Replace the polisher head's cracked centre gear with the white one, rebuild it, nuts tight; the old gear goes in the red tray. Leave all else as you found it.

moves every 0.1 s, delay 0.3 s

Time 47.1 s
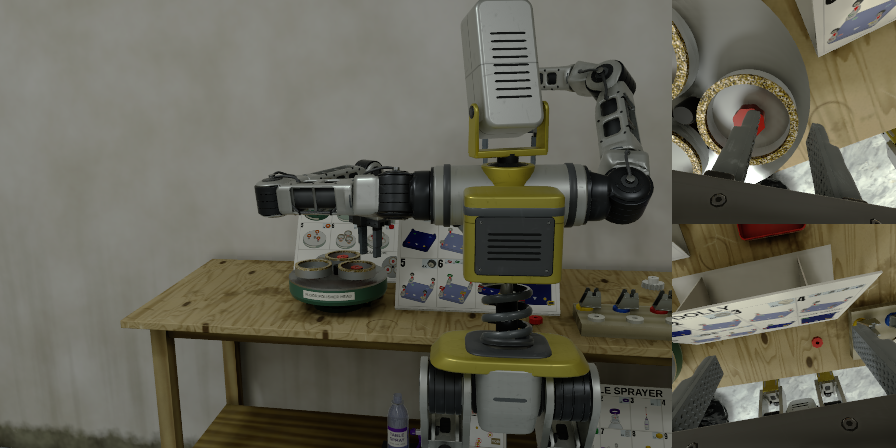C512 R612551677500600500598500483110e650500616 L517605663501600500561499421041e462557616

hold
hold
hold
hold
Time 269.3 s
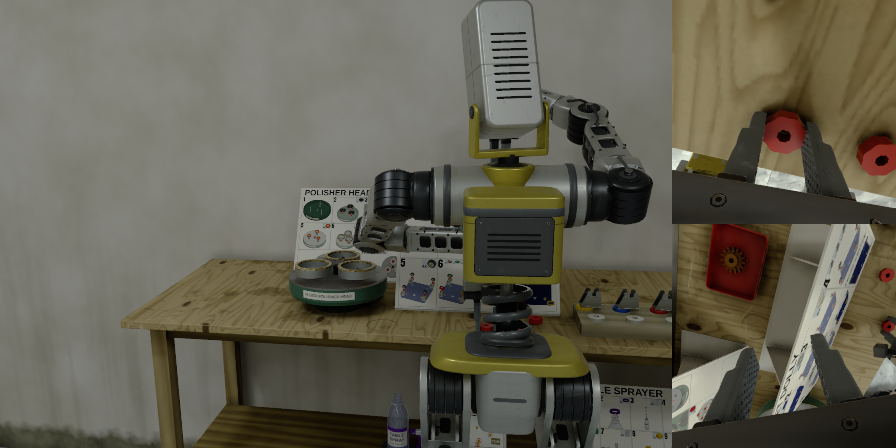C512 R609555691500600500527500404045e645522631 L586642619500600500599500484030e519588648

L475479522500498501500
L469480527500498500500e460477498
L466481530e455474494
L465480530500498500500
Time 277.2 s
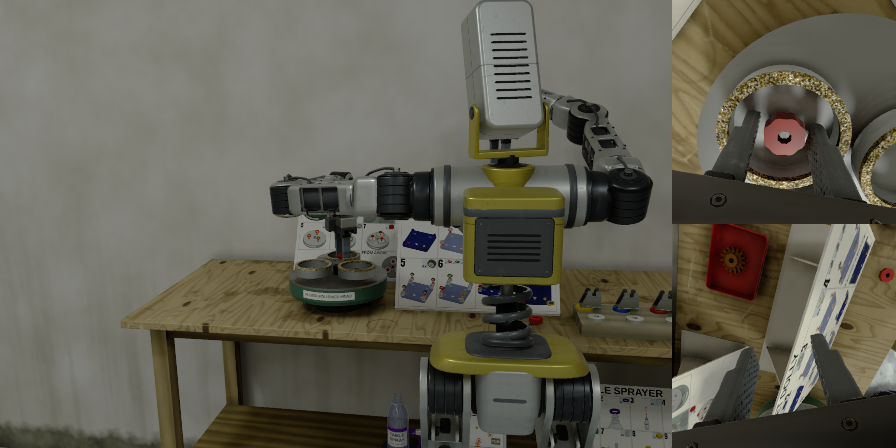C512 R609555691500600500527500404045e644522631 L501616694500600500545500410040e470560628

L500500500500445500500
L500500500500445500500
L500500500500445500500e500497501
L500500500500445500500
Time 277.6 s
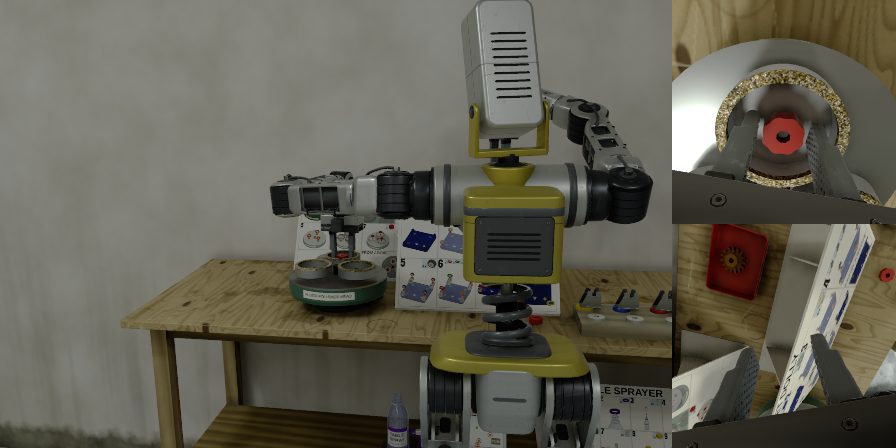C512 R609555691500600500527500404045e645522632 L501616694500600500596500473040e470560629

L500500500500445500500
L500500500500446500500
L500500500500446500500
L500500500500445500500
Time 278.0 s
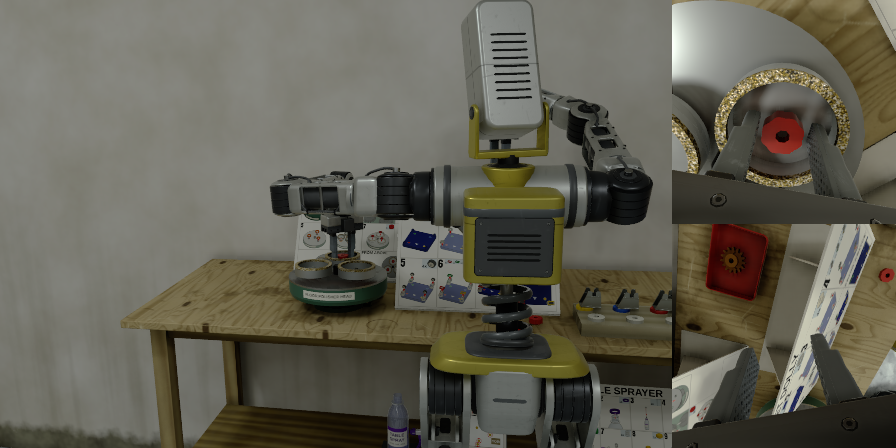C512 R609556691500600500527500404045e644522631 L501616694500600500590500544040e470559629

L500500500500445500500
L500499500500445500500e500499500
L500500500500448500500
L500500500500464500500
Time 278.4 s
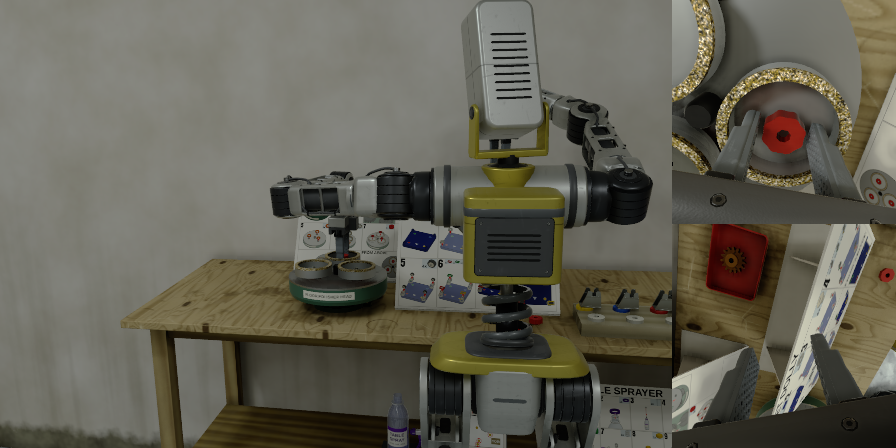C512 R609555691500600500527500404045e644522631 L501616694500600500528500596040e470560629

L500500500500481500500
hold
L500500500500498500500
hold
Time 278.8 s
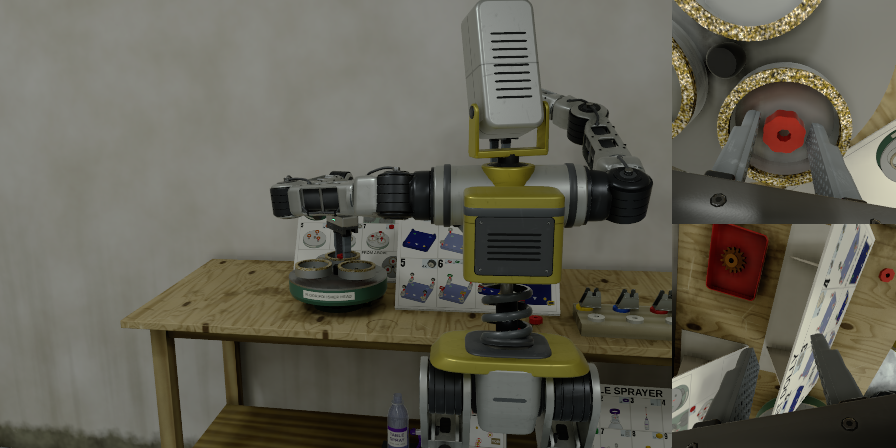C512 R609555691500600500527500404045e645522631 L501616694500600500456501590040e470560629

L500500500500500500460
hold
hold
hold
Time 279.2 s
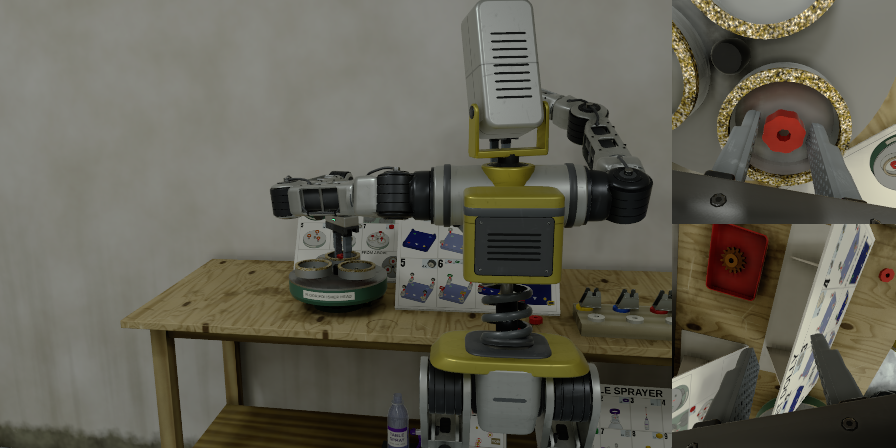C512 R609555691500600500527500404045e645522632 L501616694500600500452500588040e470561629

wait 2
L500500500500524500500
L500500500500547500500e499497499
L500501500500554500500
L500501500500554500500
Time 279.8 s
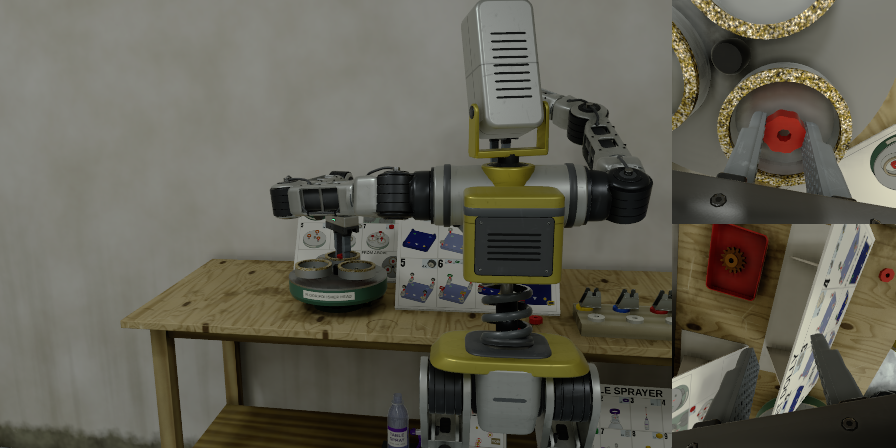C512 R609555691500600500527500404045e645522631 L501616694500600500456501590030e470561629

L500501501500555500500
L500501501500555500500
L500500501500555500500
L500500501500555500500e499496499
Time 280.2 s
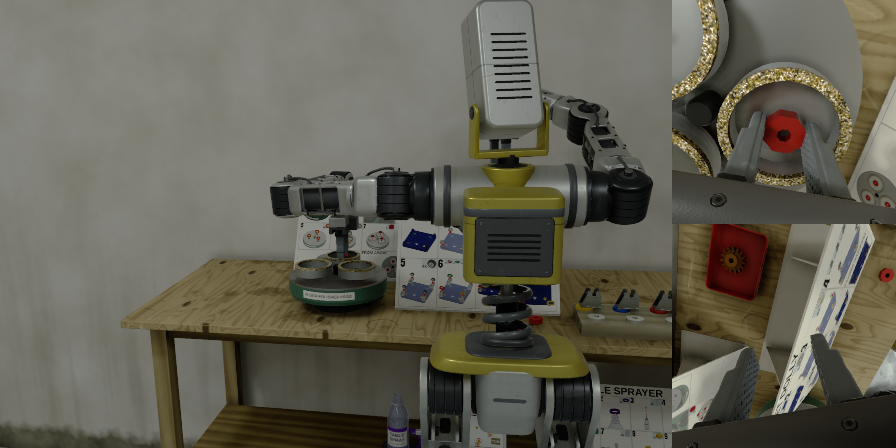C512 R609555691500600500527500404045e644522631 L501616694500600500535500594030e470560629

L500501501500555499500
L500501501500555499500
L501501501500555500500
L501500501500555500500
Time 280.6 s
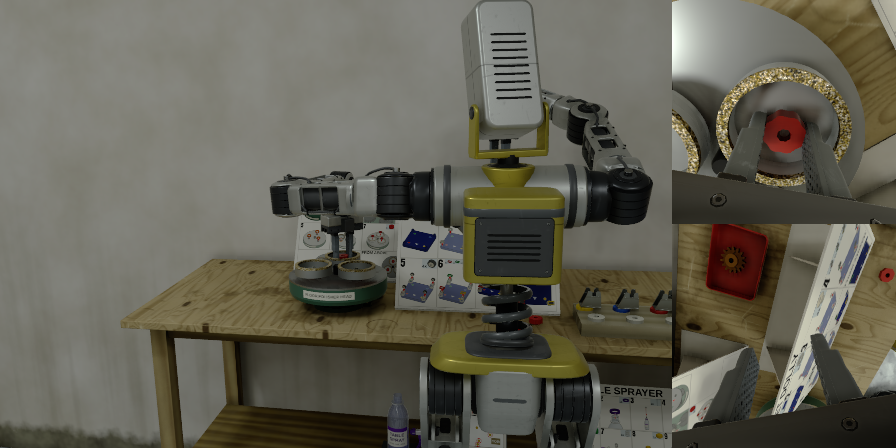C512 R609555691500600500527500404045e644522631 L501616693500600500593500537030e470560629

L501500501500555499500
L501501501500555499500e500498500
L501500501500556500500
L501501501500556499500
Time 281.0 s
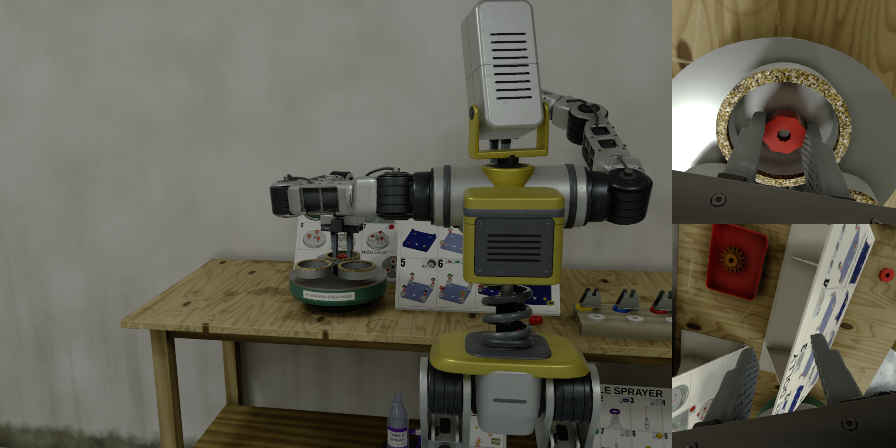C512 R609555691500600500527500404045e644522631 L501616693500600500590500456030e470560629

L501500501500555499500
L501500501500555500500
L501500501500555500500e500496501
L501500500500555500500
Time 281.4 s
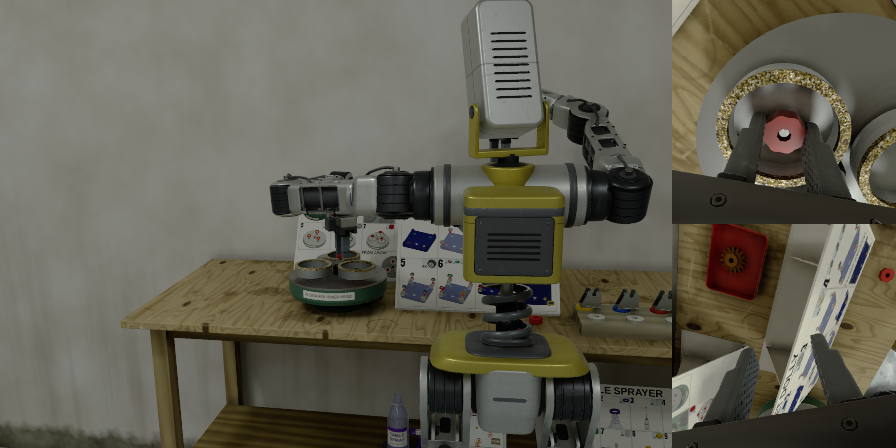C512 R609555691500600500527500404045e645522632 L501616694500600500527500404030e470559628

L501500500499555500500
L501500500499555500500
L501500500500555500500
L501500500500555500500
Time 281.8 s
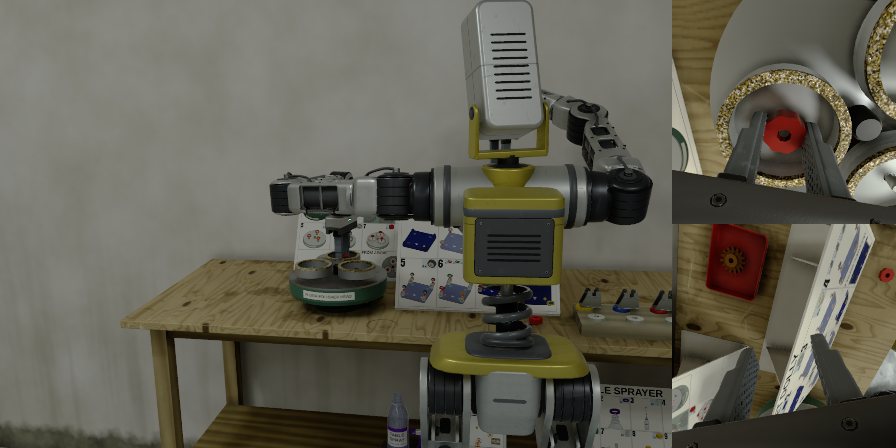C512 R609556691500600500527500404045e644522631 L501616694500600500447500415030e470558628

L501500500499555500500
L501500500499552500500e501496502
L501500500500536500500
L501500500500519500510
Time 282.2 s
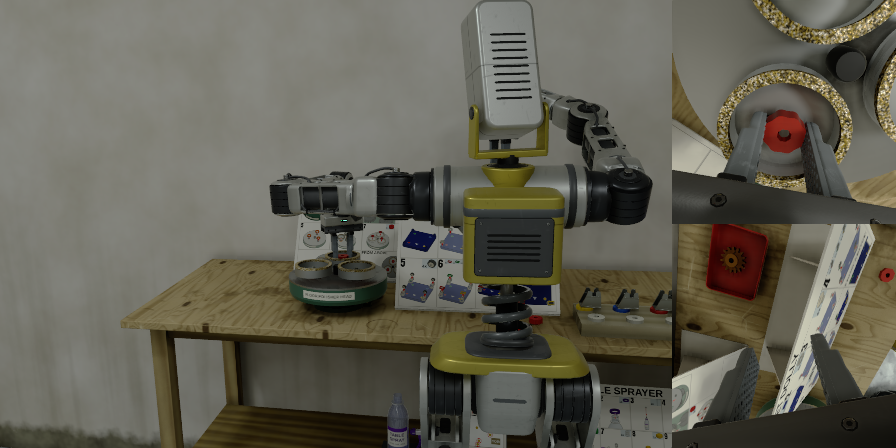C512 R609555691500600500527500404045e644522631 L501616694500600500402500482030e470559628

L501500500500508500500
hold
hold
hold
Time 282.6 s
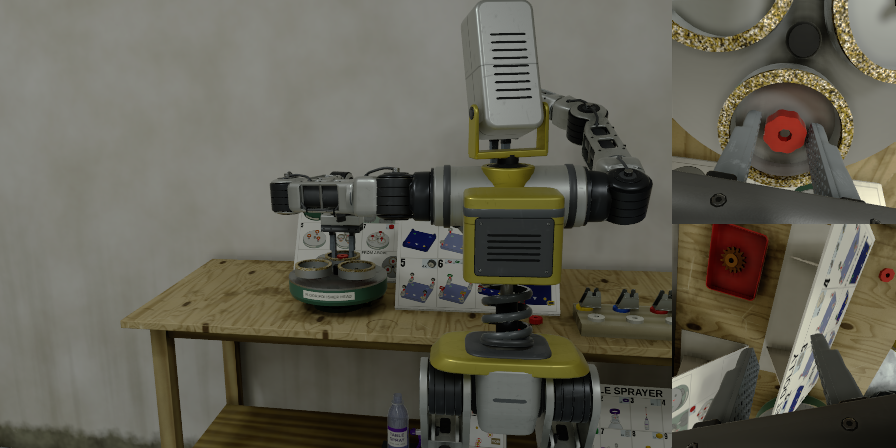C512 R609555691500600500527500404045e644522631 L501616694500600500404500527039e470558629

hold
hold
hold
L499501500
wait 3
L500500499500477500500
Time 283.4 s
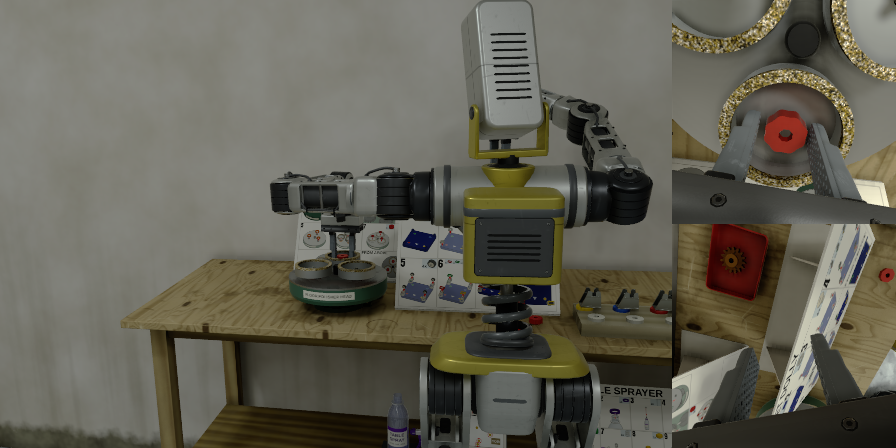C512 R609555691500600500527500404045e644522631 L501616694500600500404500529040e470558629

L500500499500454500500
L500500500500446500500
L500499501500445500500
L500500500500445500500
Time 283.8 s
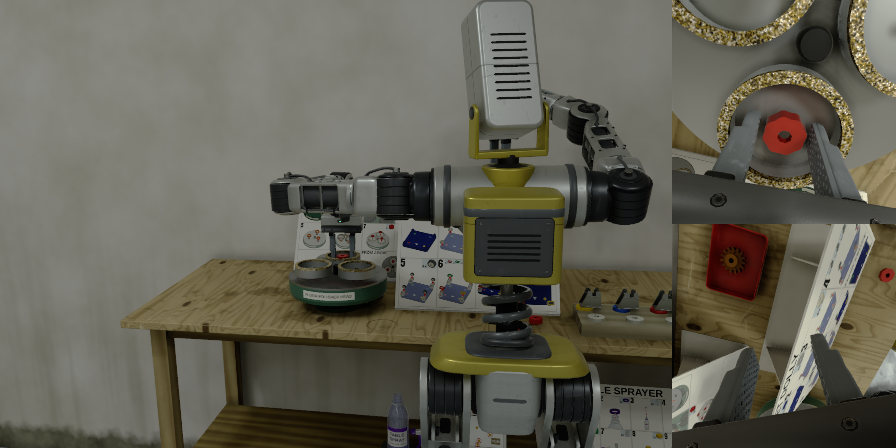C512 R609555691500600500527500404045e644522631 L501616693500600500400500505040e470558628

L500500500500445500500e500499500
L500500500500445500500
L500500500500445500500
L500501500500445500500
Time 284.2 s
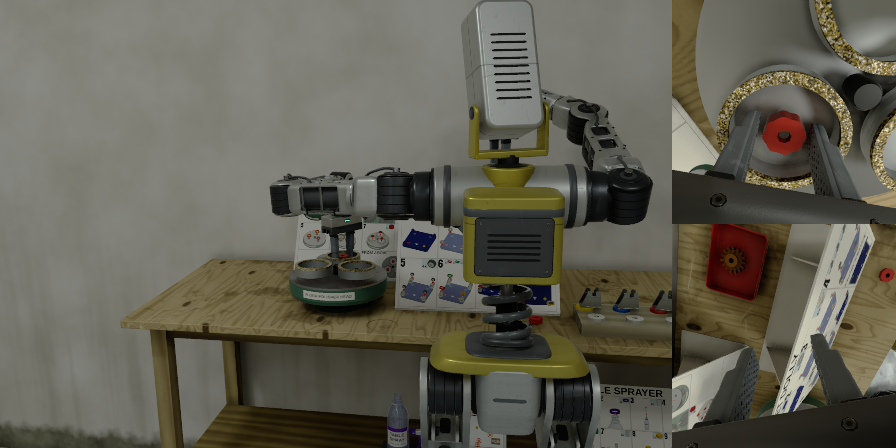C512 R609555691500600500527500404045e644522631 L501616693500600500429500430040e470559628

L500500500500445500500
L500500500500445500500e500498501
L500500500500445500500
L500499500500445500500
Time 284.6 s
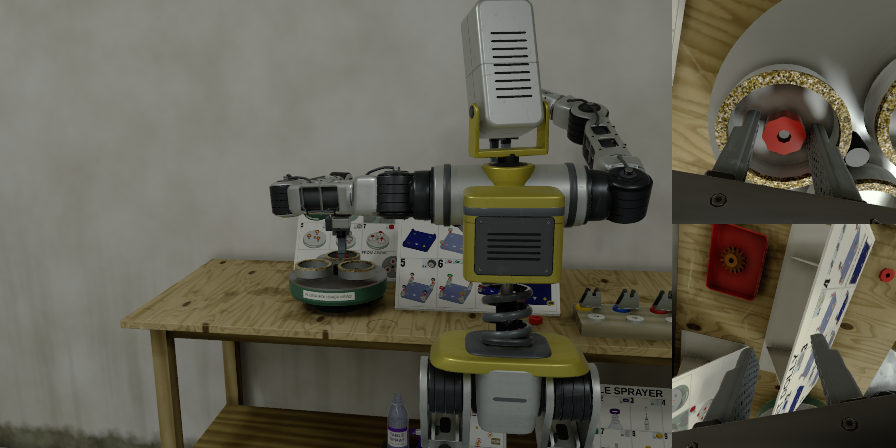C512 R609556691500600500527500404045e645522632 L501616694500600500504500400040e470559628

L500500500500445500500
L500500500500445500500
L500500500500445500500e500499500
L500500500500445500500
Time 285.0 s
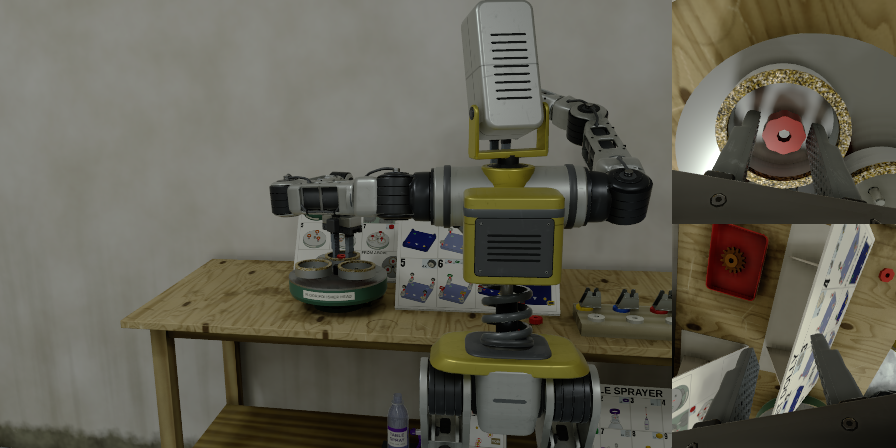C512 R609555691500600500527500404045e644522631 L501616694500600500577500436040e470559628

L500500500500445500500
L500500500500445500500
L500500500500445500500
L500500500500445500500e500499500
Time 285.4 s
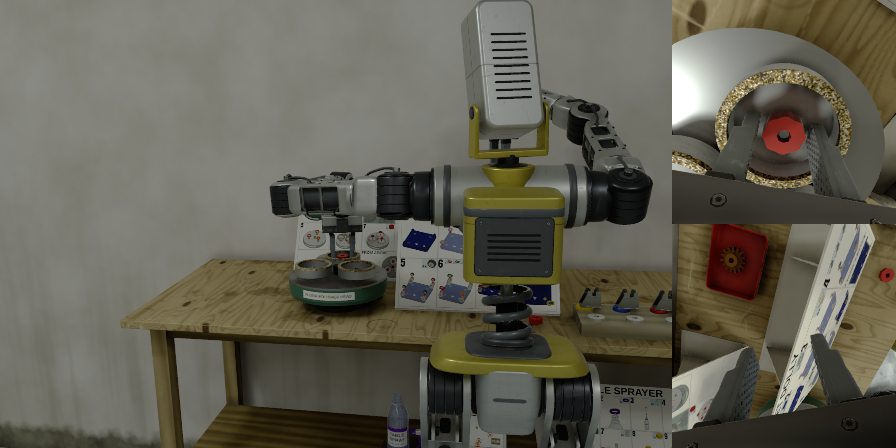C512 R609555691500600500527500404045e644522631 L501616694500600500599500514040e470560628

L500500500500445500500
L500500500500445500500
L500501500500446500500
L500500500501446500500e499499499
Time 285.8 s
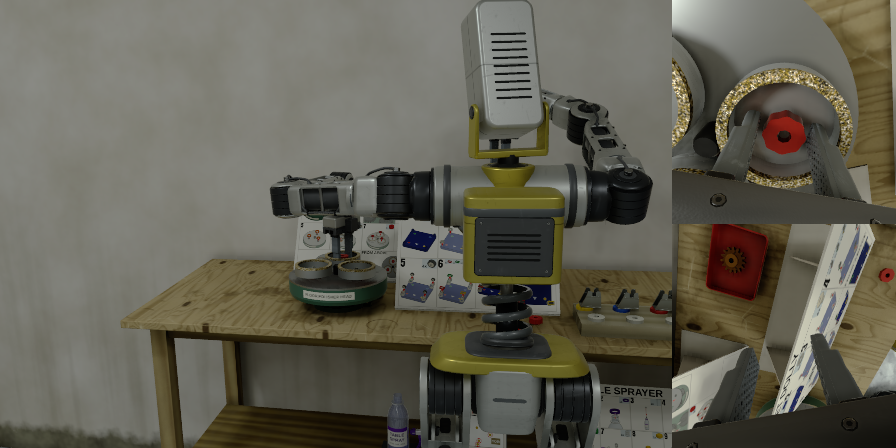C512 R609555691500600500527500404045e645522631 L501616694500600500556500583040e470560629

L500500500500448500500
L500499500500463500500
L500500500500481500500
L500500500500493500500
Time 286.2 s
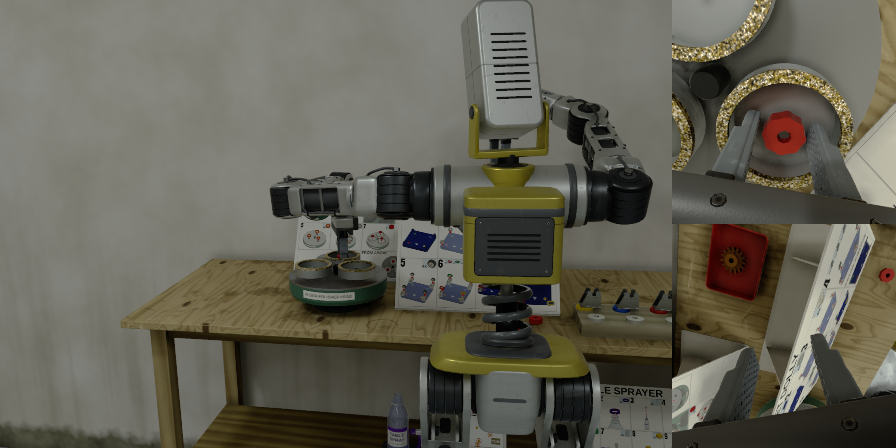C512 R609556691500600500527500404045e645522631 L501617693500600500477500597040e470560628

hold
hold
L500500500500500500460
hold
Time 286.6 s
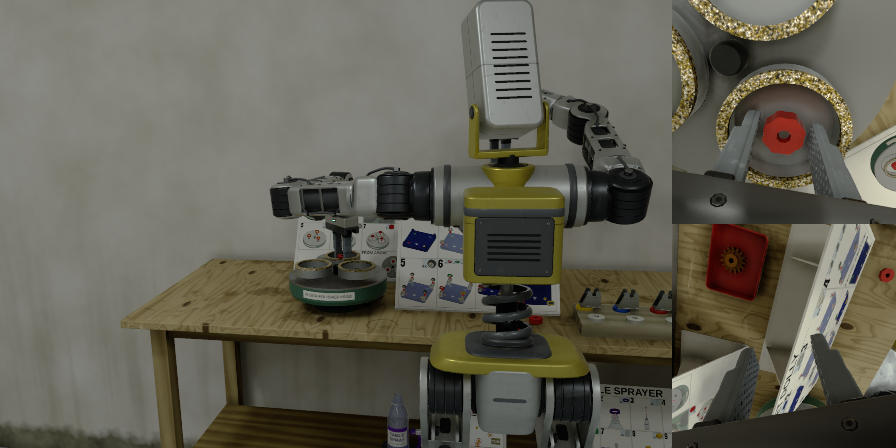C512 R609555691500600500527500404045e645522631 L501616694500600500452500588040e470561628

hold
hold
hold
hold
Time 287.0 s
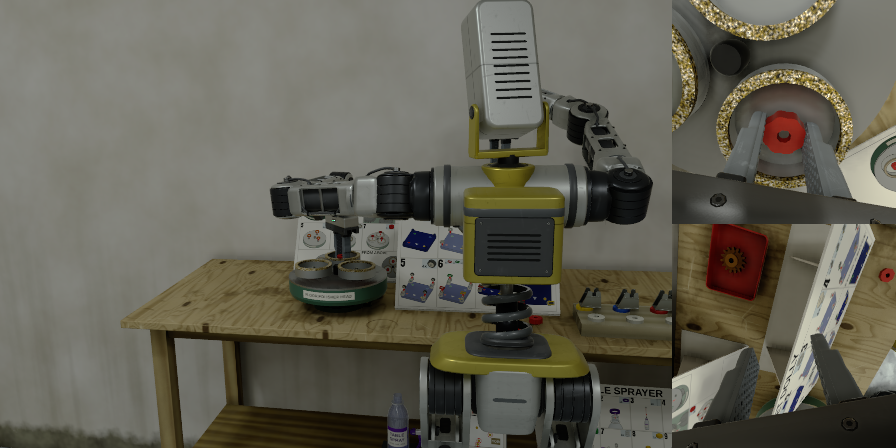C512 R609555691500600500527500404045e645522631 L501616694500600500452500588031e470561628

L500500500500524500500
L500500500500547500500
L500500500500554500500e500496501
L500500500500554500500
L500500500500555500500
L500500500500555500500
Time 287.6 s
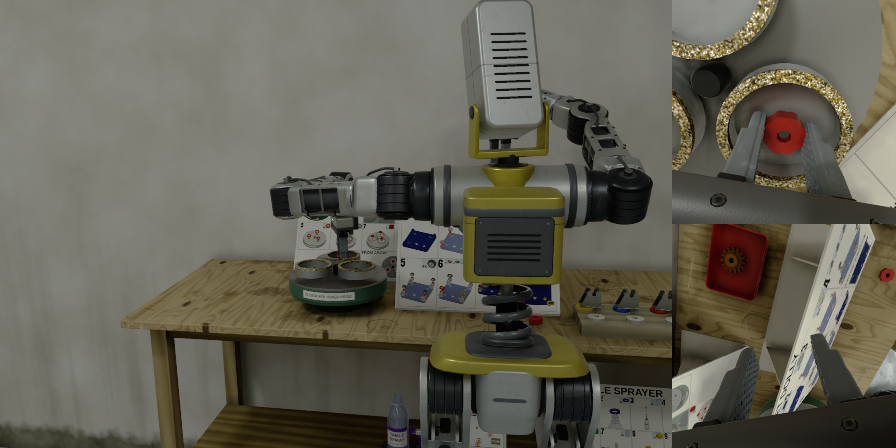C512 R609555691500600500527500404045e645522631 L501616694500600500485500599030e470561628

L500500500500555500500
L500500500500555500500
L500500500500555500500
L500500500500555500500e500496501
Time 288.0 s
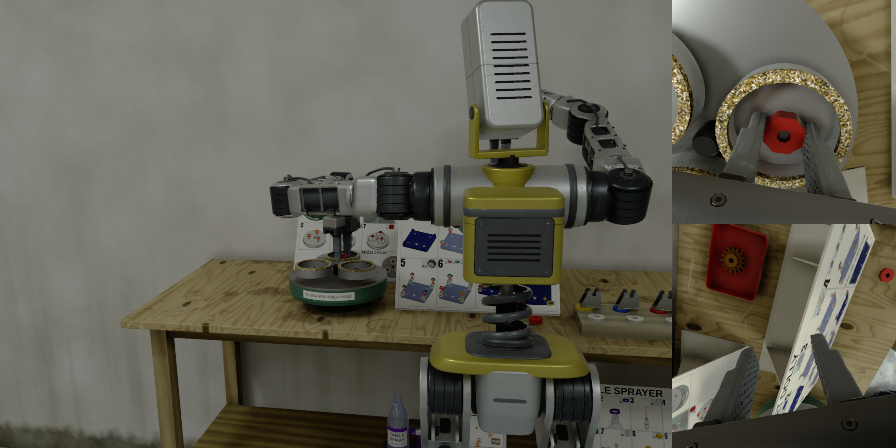C512 R609555691500600500527500404045e644522631 L501616694500600500563500578030e470560628

L500500500500555500500
L500500500499555500500
L500500500499555500500
L500500500500555500500
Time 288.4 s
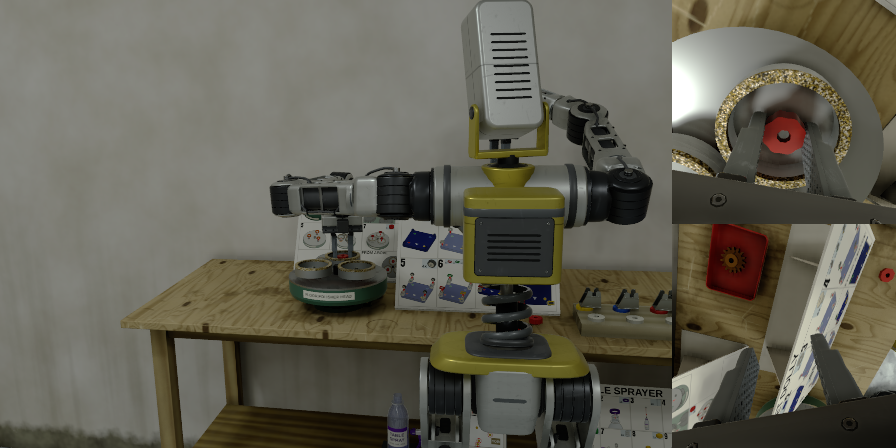C512 R609555691500600500527500404045e644522631 L501616694500600500600500496030e470560628

L500500500500555500500
L500500500500555500500
L500500500499555500500e500497500
L500500500499555500500
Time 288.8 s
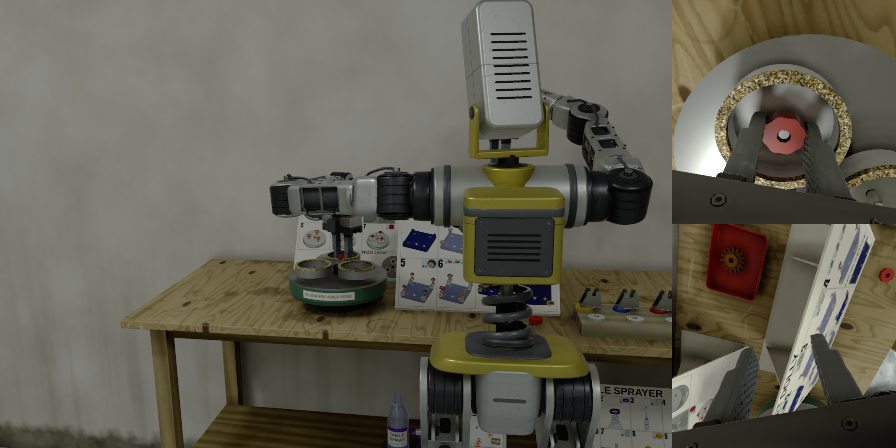C512 R609555691500600500527500404045e644522631 L501617694500600500564500423030e470560628

L500500500499555500500
L500500500499555500500
L500500500499555500500
L500500500499555500500e500497500
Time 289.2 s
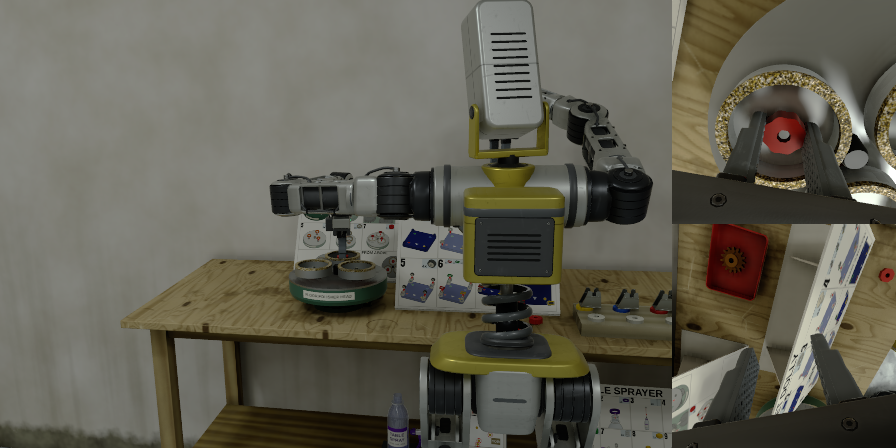C512 R609555691500600500527500404045e645522631 L501617694500600500486500401030e470559628

L500500500499555500500
L500500500500555500500
L500500500500555500500
L500500500500552500500
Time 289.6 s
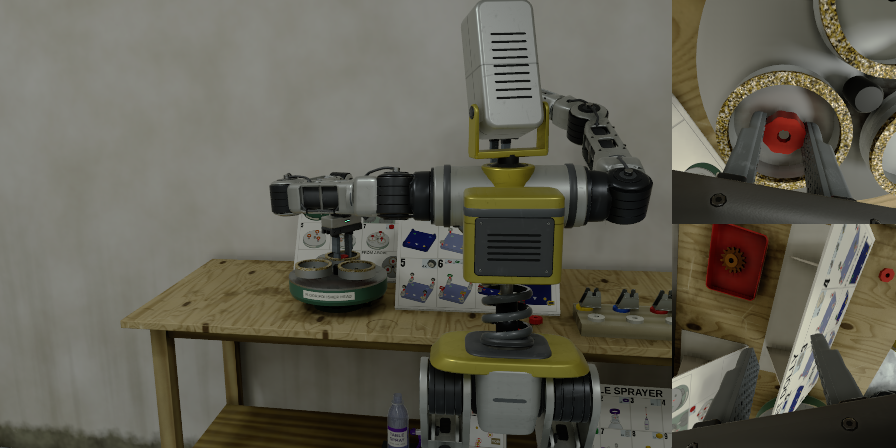C512 R609555691500600500527500404045e645522631 L501617694500600500424500435030e470559628

L500500500500537500500
L500500500500519500510
L500500500500507500500
L500500500500502500500
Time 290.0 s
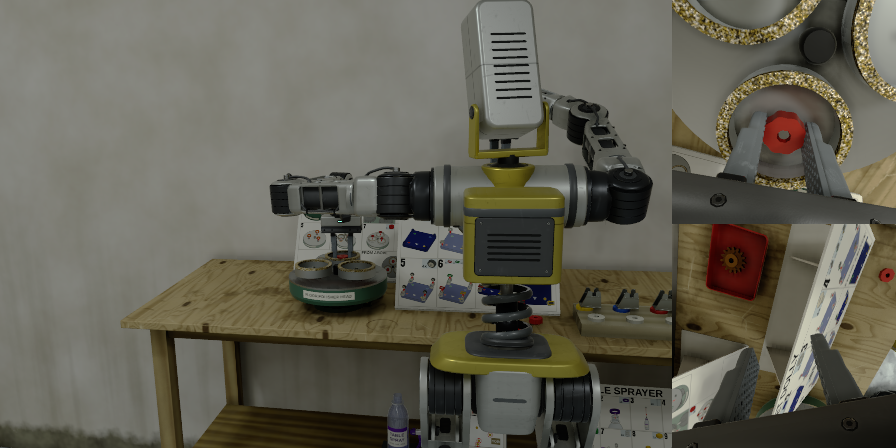C512 R609555691500600500527500404045e645522631 L501617694500600500402500518030e470559628

hold
hold
hold
L500500500500477500500e500496501
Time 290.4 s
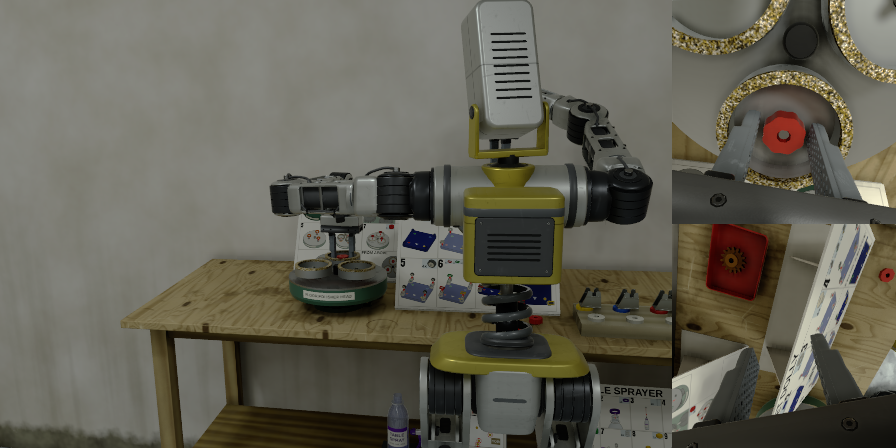C512 R609555691500600500527500404045e645522631 L501617694500600500404500529040e470559628

L500500500500454500500
L500500500500445500500
L500501499500445500500
L500500500500445501500
L500500500500445501500
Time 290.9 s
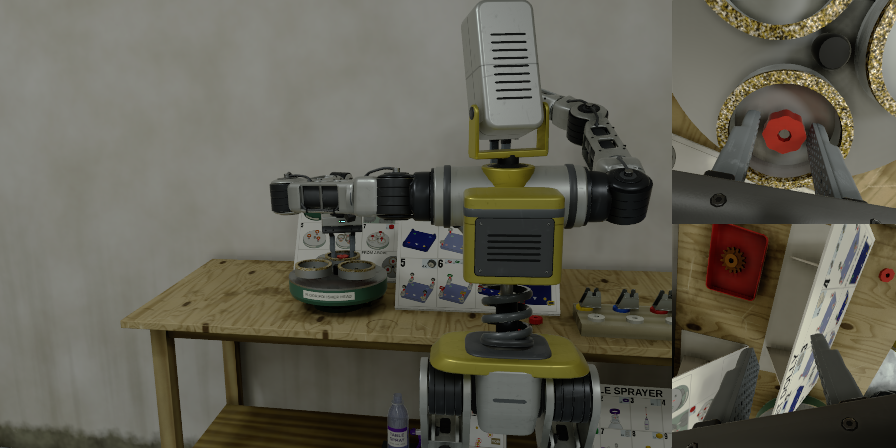C512 R609555691500600500527500404045e644522631 L501617694500600500401500485040e470558628

L500500500500445500500
L500500500500445499500e500497501
L500500500500445500500
L500499500500445500500
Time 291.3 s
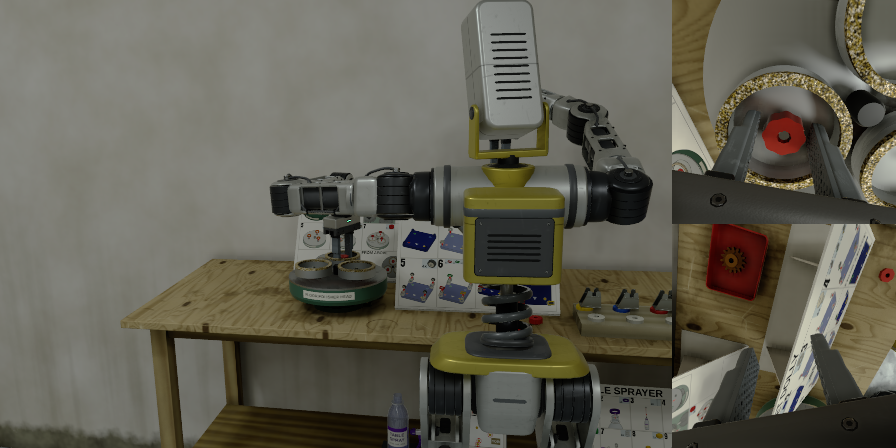C512 R609555691500600500527500404045e644522631 L501617693500600500445500416040e470559628

L500500500500445500500
L499500500500445500500
L500500500500445500500
L500500500500445500500
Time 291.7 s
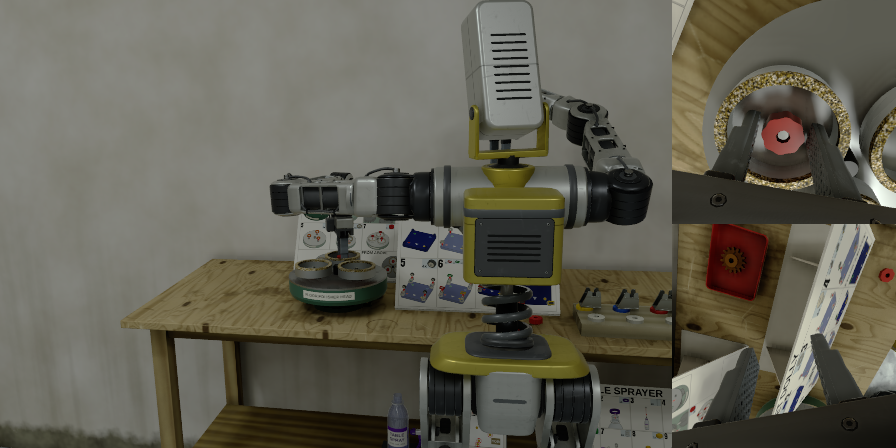C512 R609555691500600500527500404045e644522631 L501617693500600500525500403040e470559628

L501500500500445500500e500498500
L500500500500445500500
L500500500500445500500
L500501500500445500500
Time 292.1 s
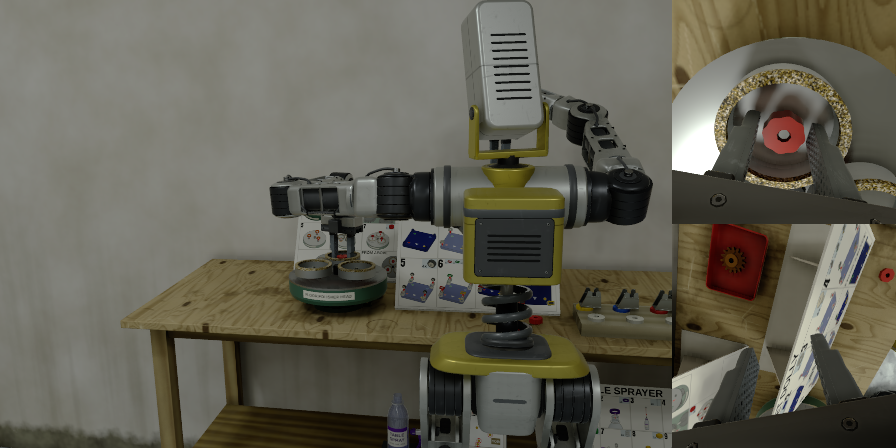C512 R609555691500600500527500404045e644522631 L501617693500600500589500454040e470560628

L500500500500446500500
L500500500500445500500e500499500
L500500500500445500500
L500500500500445500500
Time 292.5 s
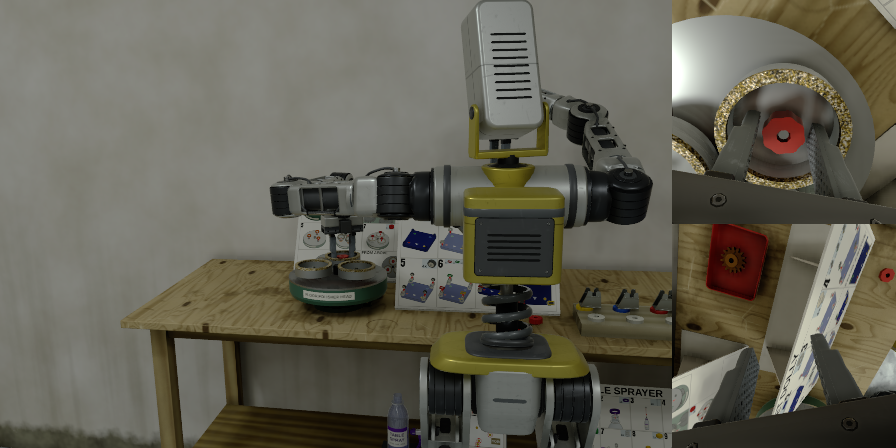C512 R609555691500600500527500404045e644522631 L501617694500600500594500534040e470560628

L500500500500445500500
L500500500500445500500
L500500500500445500500e499497499
L500500500500448500500
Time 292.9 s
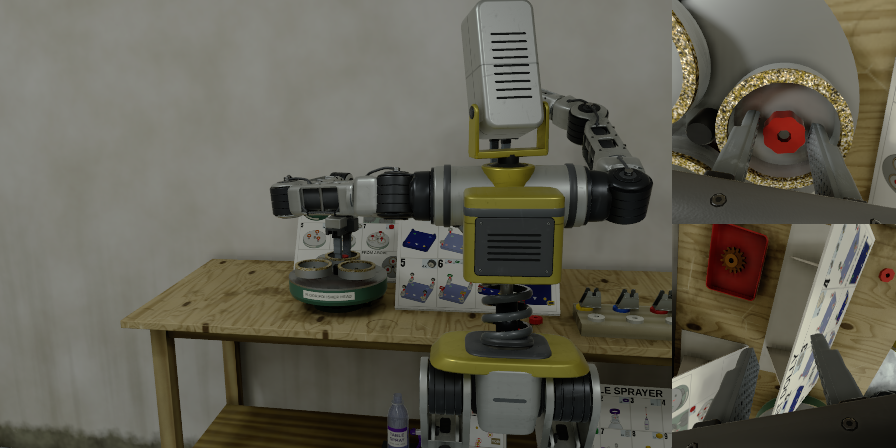C512 R609555691500600500527500404045e645522631 L501617693500600500538500593040e470560628

L500499500501464500500
L500500500500482500500
L500500500500493500500
hold
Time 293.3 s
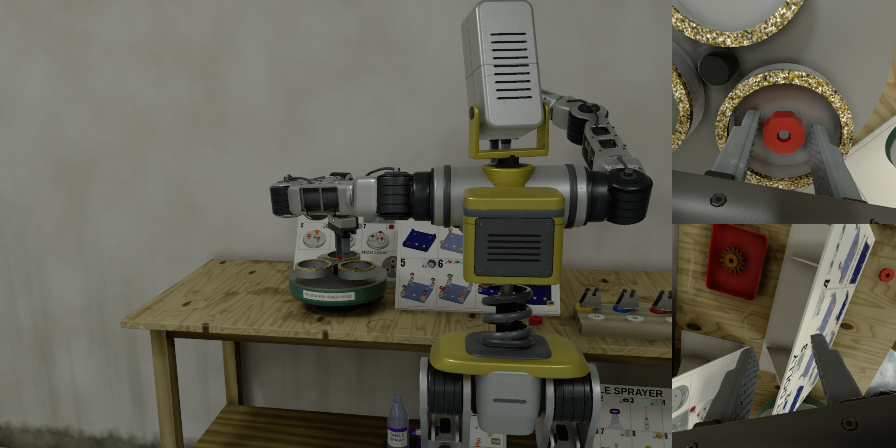C512 R609556691500600500527500404045e644522631 L501617694500600500462500592040e470560629

hold
L499500500500500500460
hold
hold
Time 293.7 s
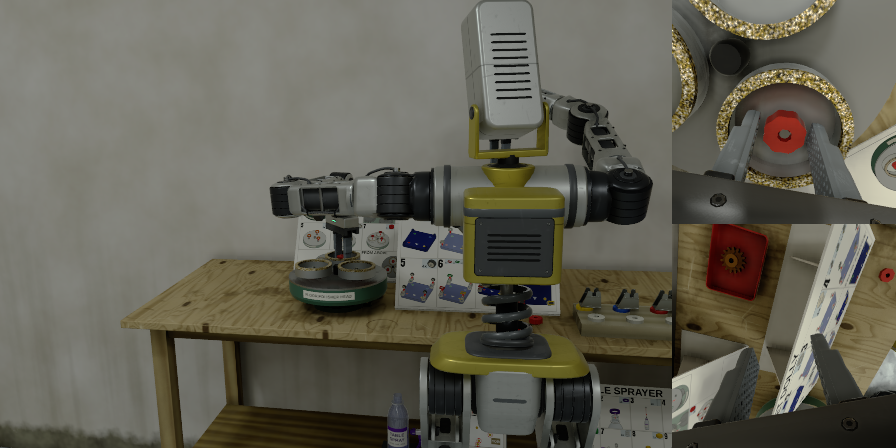C512 R609555691500600500527500404045e644522631 L501617694500600500452500588040e470560628

hold
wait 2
L500500500500523500500
L500500500500547500500
L500500500500555500500
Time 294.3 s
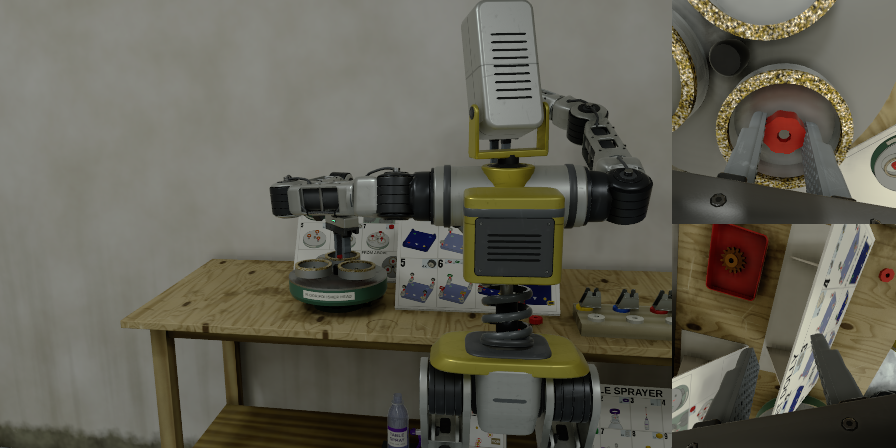C512 R609555691500600500527500404045e644522631 L501617694500600500452500588030e470560628

L500500500500555500500
L500500500500555500500
L500500500500555500500e500496501
L500500500500555500500
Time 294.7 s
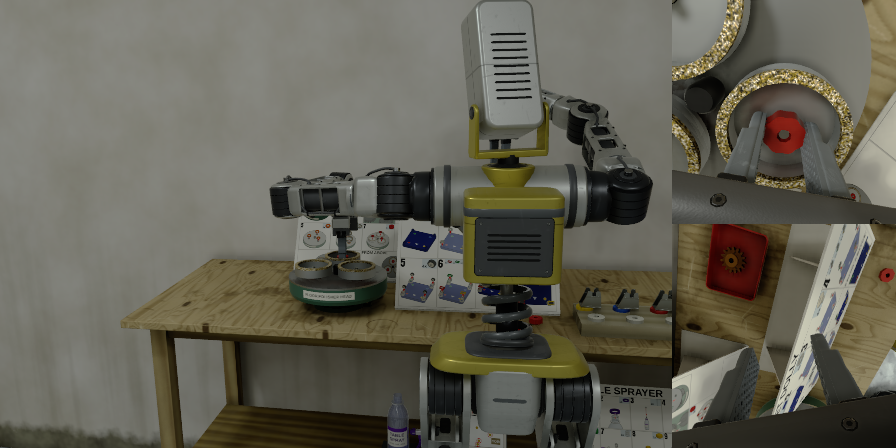C512 R609555691500600500527500404045e644522631 L501617694500600500516500599030e470560628

L500500500500555500500
L500500500500555500500
L500500500500555500500
L500500500500555500500
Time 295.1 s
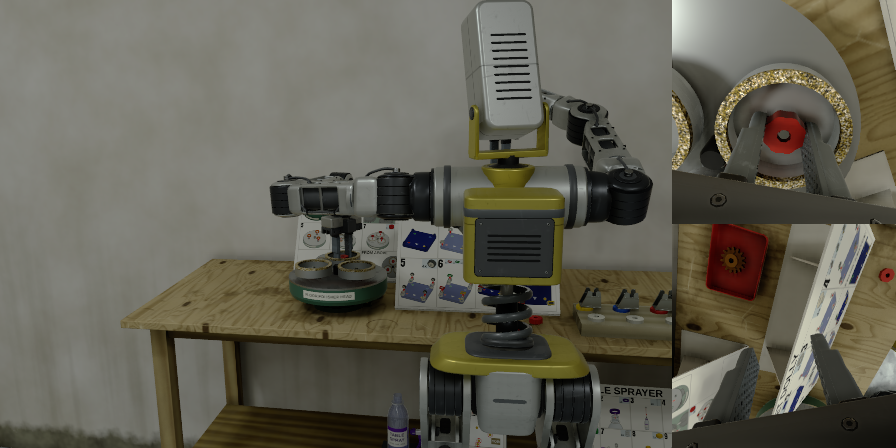C512 R609556691500600500527500404045e644522631 L501617694500600500584500555030e470560628

L500500500500555500500e500498500
L500500500500555500500
L500501500500555500500
L500500500500555500500
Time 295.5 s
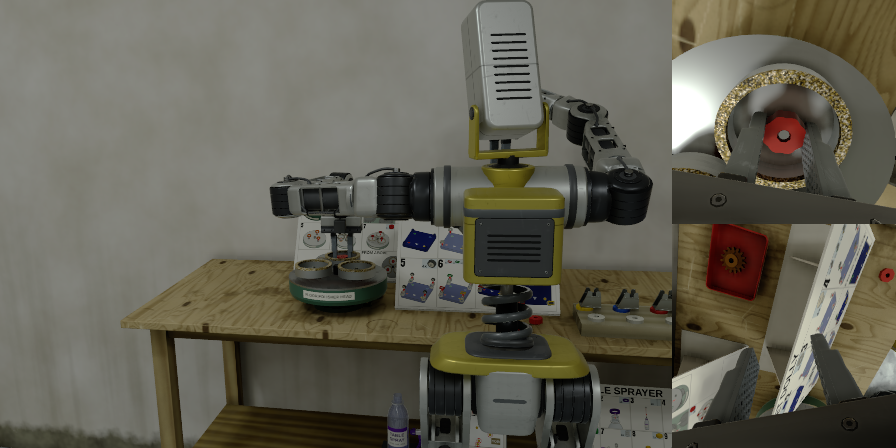C512 R609555691500600500527500404045e644522631 L501617694500600500597500475030e470560628

L500500500500555500500
L500500500500555500500e500496501
L500500500500555500500
L500501500500555500500
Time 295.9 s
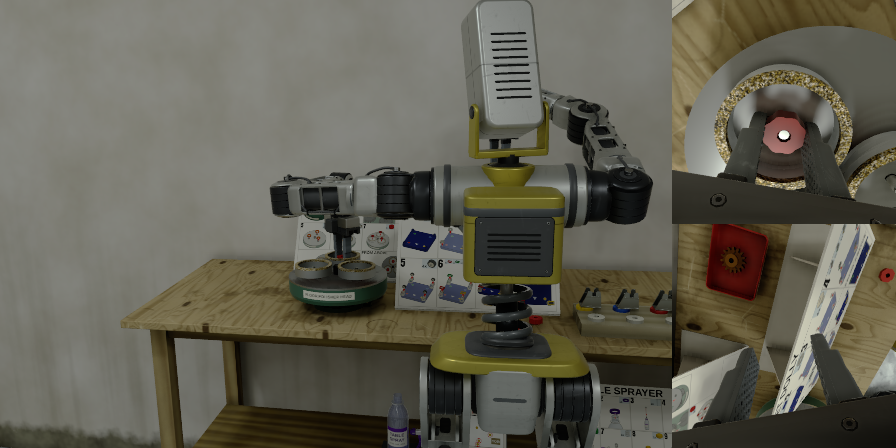C512 R609555691500600500527500404045e645522631 L501617694500600500546500411030e470560628

L500500500500555500500
L500500500500555500500
L500500500500554500500
L500500500500548500500
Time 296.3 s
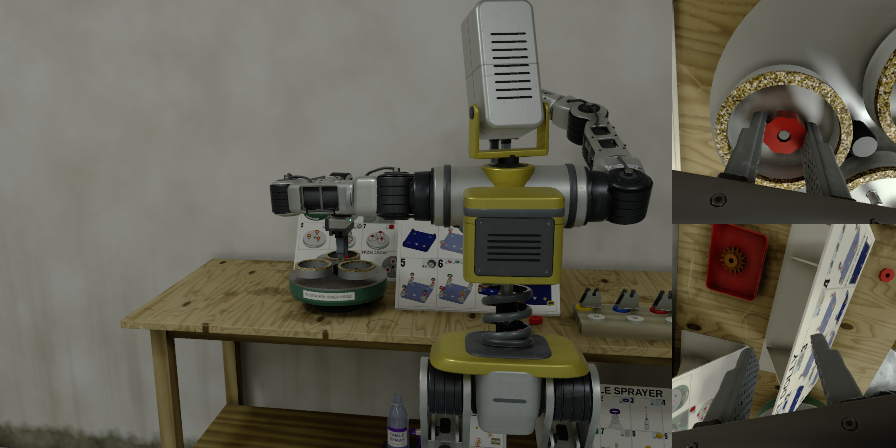C512 R609555691500600500527500404045e645522631 L501617694500600500466500406030e470559628

L500500500500540500500e500496501
L500500500500534500500
L500500500500530500500
L500500500500525500500
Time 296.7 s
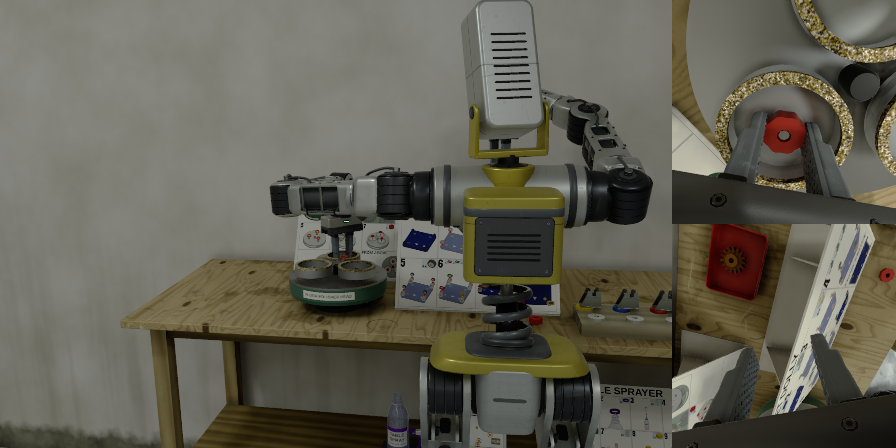C512 R609555691500600500527500404045e645522631 L501617694500600500414500449030e470559628

L500500500500520500500
L500500500500513500500
hold
hold
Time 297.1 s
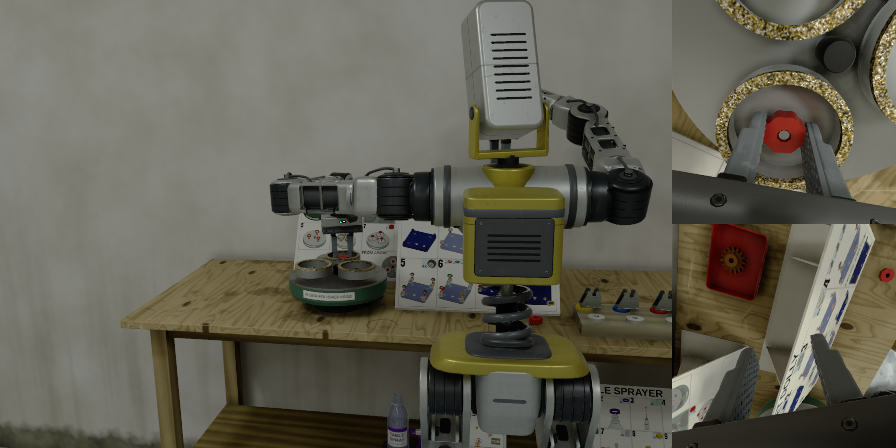C512 R609555691500600500527500404045e644522631 L501617694500600500400500492030e470559628

L500500500500502500511
hold
hold
hold
